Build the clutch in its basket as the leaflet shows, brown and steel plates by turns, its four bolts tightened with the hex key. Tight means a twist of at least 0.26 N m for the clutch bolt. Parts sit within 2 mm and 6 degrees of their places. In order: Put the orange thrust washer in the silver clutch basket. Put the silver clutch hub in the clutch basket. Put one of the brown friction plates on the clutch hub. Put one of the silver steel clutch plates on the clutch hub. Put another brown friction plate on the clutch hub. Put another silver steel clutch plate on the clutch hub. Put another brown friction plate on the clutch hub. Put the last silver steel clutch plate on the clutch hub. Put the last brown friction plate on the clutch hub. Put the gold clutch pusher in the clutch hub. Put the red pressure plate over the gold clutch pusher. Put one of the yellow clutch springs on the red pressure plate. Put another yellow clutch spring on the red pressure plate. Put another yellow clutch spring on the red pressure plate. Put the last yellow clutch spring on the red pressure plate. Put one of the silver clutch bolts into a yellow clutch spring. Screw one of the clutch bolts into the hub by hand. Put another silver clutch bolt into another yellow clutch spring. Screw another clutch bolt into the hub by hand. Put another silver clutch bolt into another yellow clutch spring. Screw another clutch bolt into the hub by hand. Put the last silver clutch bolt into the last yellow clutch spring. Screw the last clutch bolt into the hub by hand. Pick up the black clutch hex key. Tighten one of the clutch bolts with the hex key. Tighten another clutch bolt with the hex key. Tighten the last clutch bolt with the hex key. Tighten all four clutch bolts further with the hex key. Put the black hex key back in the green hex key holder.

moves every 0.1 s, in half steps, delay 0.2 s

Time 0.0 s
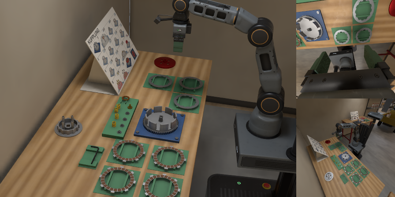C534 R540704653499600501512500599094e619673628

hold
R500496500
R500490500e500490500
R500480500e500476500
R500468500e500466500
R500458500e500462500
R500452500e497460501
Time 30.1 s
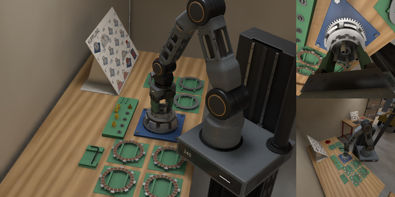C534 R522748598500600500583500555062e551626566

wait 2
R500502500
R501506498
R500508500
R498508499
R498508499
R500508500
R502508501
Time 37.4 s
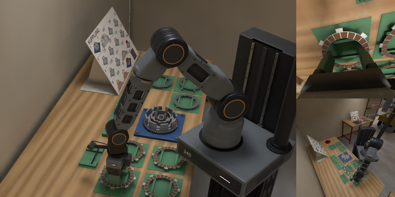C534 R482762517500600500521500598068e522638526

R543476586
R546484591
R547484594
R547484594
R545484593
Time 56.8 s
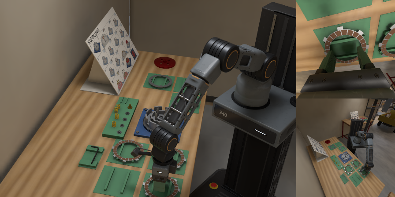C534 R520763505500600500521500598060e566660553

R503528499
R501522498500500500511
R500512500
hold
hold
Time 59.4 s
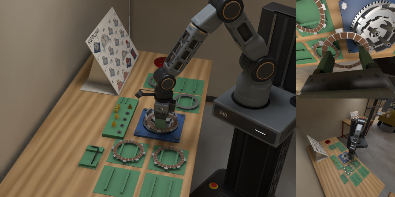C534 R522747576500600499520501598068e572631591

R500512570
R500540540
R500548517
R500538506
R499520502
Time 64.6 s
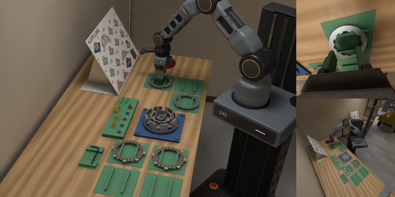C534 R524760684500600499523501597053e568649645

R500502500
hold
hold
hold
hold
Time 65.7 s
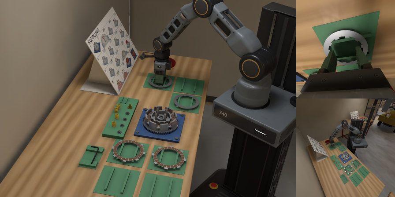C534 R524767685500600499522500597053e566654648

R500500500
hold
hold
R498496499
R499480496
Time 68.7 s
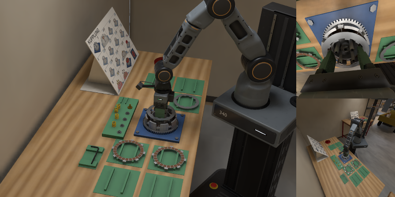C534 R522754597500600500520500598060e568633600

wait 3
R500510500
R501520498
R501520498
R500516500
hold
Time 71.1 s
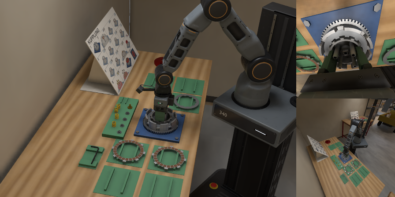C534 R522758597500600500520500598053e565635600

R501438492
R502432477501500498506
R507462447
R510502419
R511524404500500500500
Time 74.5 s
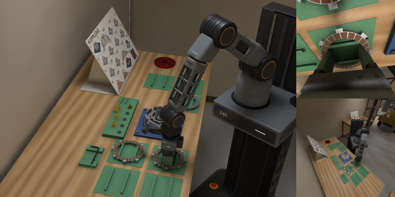C534 R529769544500600500520500598068e564646569

R494430547
R490440573
R489458594
R488466604500500500500
R487468606
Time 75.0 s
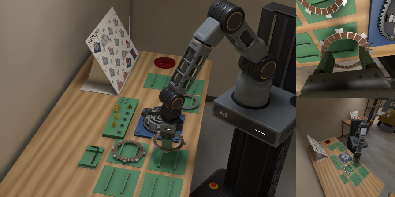C534 R528754554500600500520500598068e571635579

R488468604
R486468603
R486470601
R489480596
R491516565
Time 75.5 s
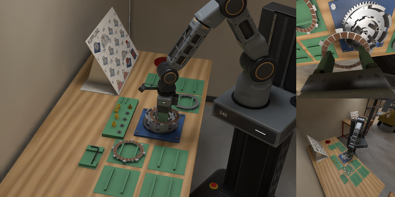C534 R524744586500600500520500598068e576627597

R495552530
R497558508
R499546502
R500524500
hold
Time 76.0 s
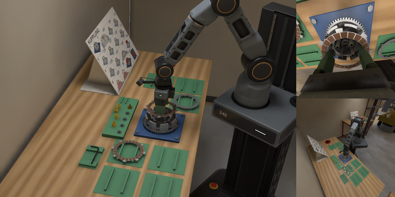C534 R522752597500600500520500598068e569632600

R500500500
hold
hold
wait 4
R500510500
R500520500
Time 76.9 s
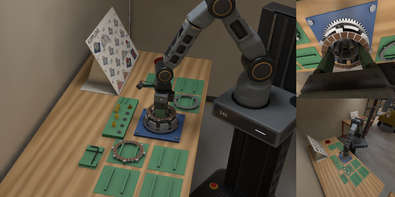C534 R522754597500600500520500598068e568633600

R498522499
R500516500
R500508500
hold
R500500500
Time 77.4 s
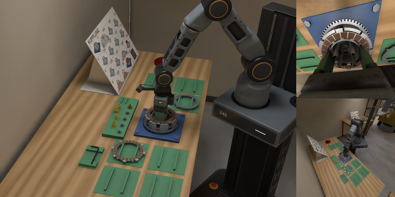C534 R522758597500600500520500598068e565635600

hold
R500500500498500499490
R500500500498500499490
R500500500500500500490
hold
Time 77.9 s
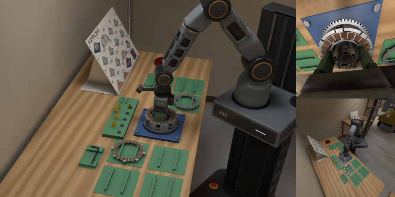C534 R522758597500600500521500598068e565635600

hold
hold
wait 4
R500480500
R501460503
R505438508
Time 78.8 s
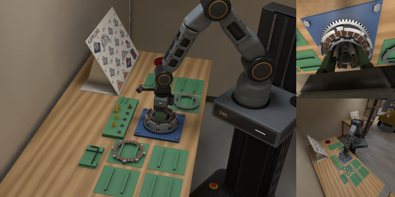C534 R522757597500600500520500598058e566634600

R514432520500500500495
R533462544
R549502569
R554522579500502500500
R556526580
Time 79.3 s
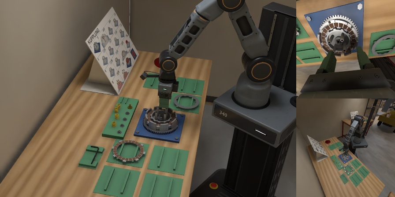C534 R529746607500600500520500598053e577627605

R557528578
R557530578
R556528580501502498500
R557528578
R551534572
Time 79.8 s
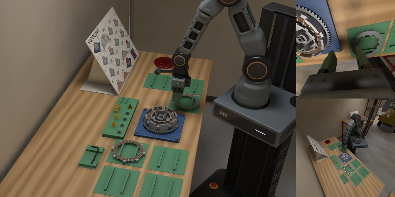C534 R544753629500600499522501598053e579627616

R542538560
R527538537
R512534515
R501522503
R500508500
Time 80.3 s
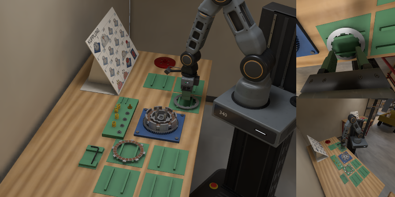C534 R553763642500600500522500598053e575632628

hold
hold
hold
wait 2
R500512500
R501524498500498500500
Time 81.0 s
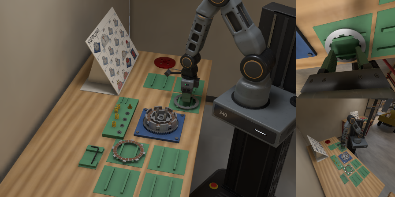C534 R553764642500600500522500598053e575633628

R498526499
R498520499500500500510
R500512500
hold
hold
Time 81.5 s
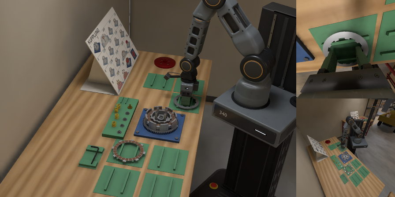C534 R553769642500600500521500598053e570637631

hold
hold
R501496498
R501478498
R499456497
R487438483
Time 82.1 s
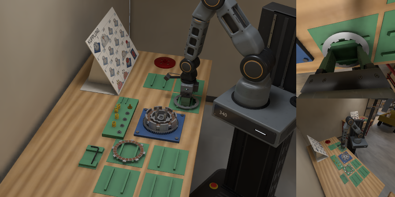C534 R553769642500600500521500598061e570637631

R471430462
R455442437
R446458421500498500500
R439466416
R438468414
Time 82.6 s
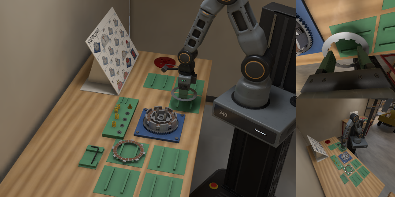C534 R546753631500600500521500598061e580626616

R438468414
R438468414
R438470414
R444480420
R460516447
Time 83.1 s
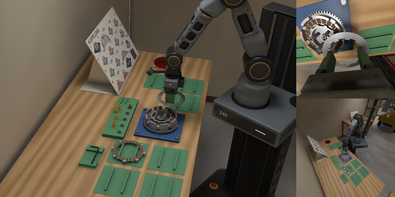C534 R529744607500600500521500598061e579626604

R479552475
R493560491
R499546497
R500524500
hold
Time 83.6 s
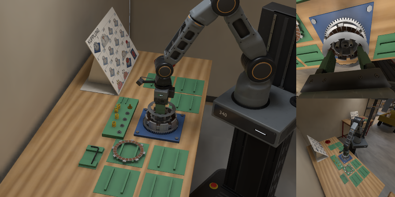C534 R522750598500600500521500598061e570631600

hold
hold
R500500500
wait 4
R500510500
R500520500
R500522500
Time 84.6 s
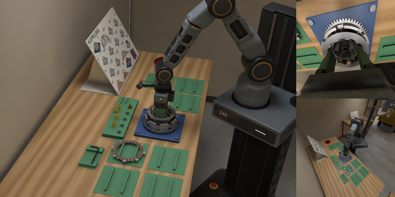C534 R522754598500600500521500598061e568632600

R500518500
hold
R500502500
hold
hold
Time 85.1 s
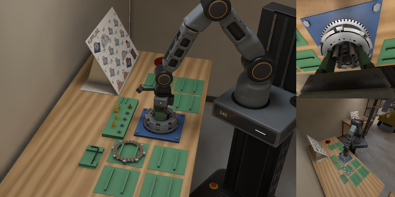C534 R522758598500600500521500598061e565635600

R500500500500500500490
R500500500500500500490
R500500500500500500490
hold
hold
R500500500500500500503
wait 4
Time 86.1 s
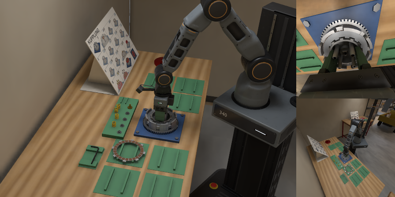C534 R522758598500600500521500598051e565635600

hold
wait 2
R500480500
R499458497
R495438492
R484432479500500500506
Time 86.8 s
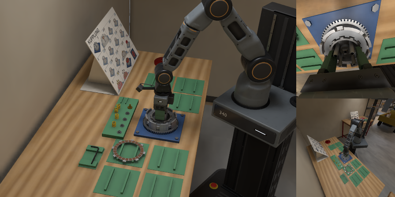C534 R522755597500600500521500598054e566634600

R465462455
R451502431
R441526421
R440528421
R441528421500500500500
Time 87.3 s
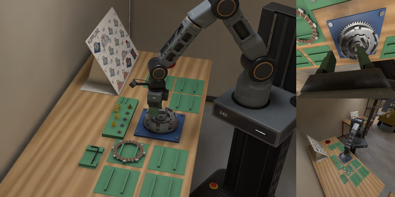C534 R512747584500600500521500598060e567634594

R442530419
R440530419
R441530421
R447534430
R456538439
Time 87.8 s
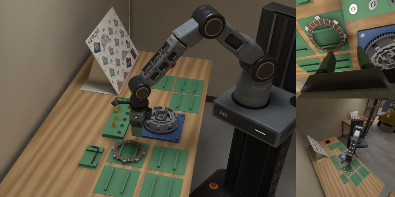C534 R496755562501600500521500598060e555649582

R473540463
R488536485
R496520499
hold
hold
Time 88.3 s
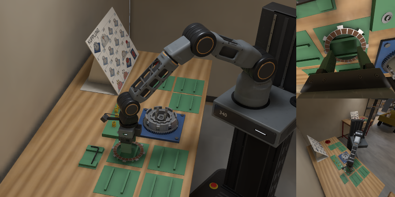C534 R490764553500600500521500598060e550660577

R500502500
hold
R500500500
hold
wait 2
R500510500
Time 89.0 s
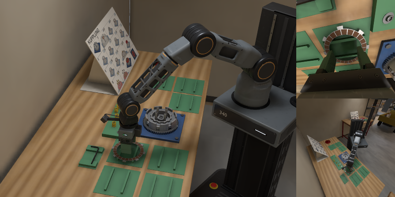C534 R490764553500600500521500598060e550660577

R500522500
R501524498
R501520498500500500511
R500512500
hold
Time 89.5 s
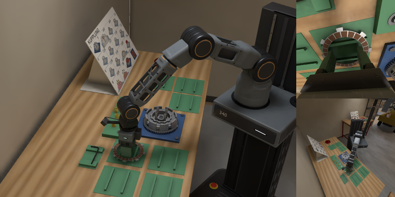C534 R490768553500600500521500598060e549662577

hold
hold
hold
R500496500
R500478500
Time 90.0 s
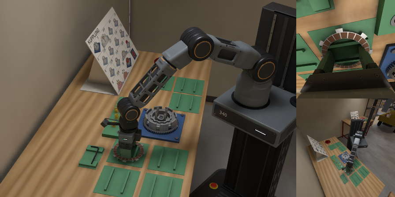C534 R490769553500600500521500598068e548663577

R503456503
R513436517
R528428536
R545442559
R557462576
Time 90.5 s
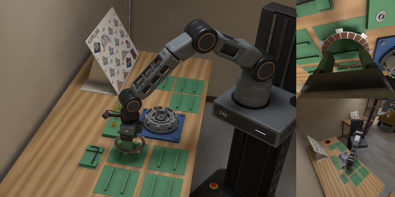C534 R493756557500600500521500598068e553652580

R562470586
R562472586
R563472585
R563472585
R563472585
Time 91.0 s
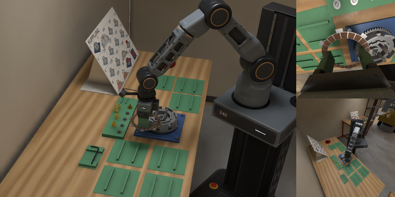C534 R509747579500600500521501598068e565635592

R560478581
R543510558
R524544532
R509554512
R501544504
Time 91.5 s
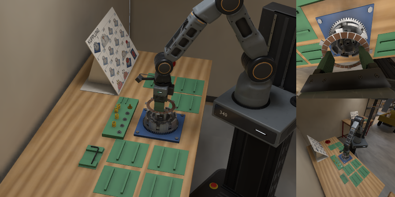C534 R522748597500600500521500598068e572630600

R499524502
hold
hold
hold
hold
hold
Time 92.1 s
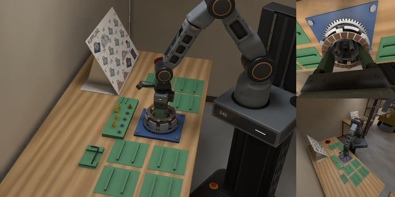C534 R522754597500600500521500598068e568633600

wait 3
R500510500
R500520500
R500520500
R500516500
hold
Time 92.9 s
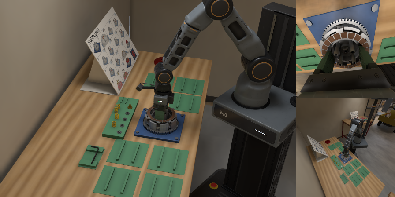C534 R522757597500600500521500598068e565634600

R500502500
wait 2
R500500500500500500490
R500500500500500500490
R502500501500500500490
hold
R500500500
hold
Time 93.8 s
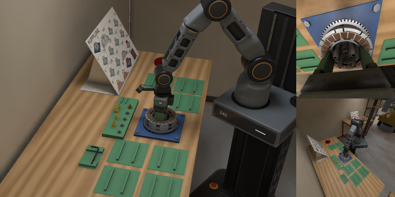C534 R522758597500600500521500598063e565635600

hold
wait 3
R500482500
R497462501
R492442505
R482436515500500500462
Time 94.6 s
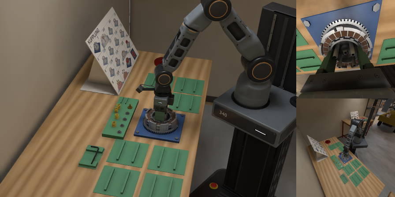C534 R522755597500600500521500598058e568633600

R458462534
R437498551
R425518560
R424522562
R425522560
